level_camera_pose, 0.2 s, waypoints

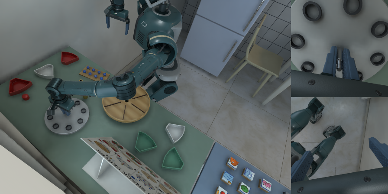R -79 629 959, 0 100 -2, -93 1 37, 110. L -292 833 483, 0 100 0, -91 0 43, 12. Base. Camera 870, 11 79 60, 99 -14 0
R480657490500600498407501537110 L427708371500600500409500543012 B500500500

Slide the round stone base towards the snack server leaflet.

L432707368500600500409500542000
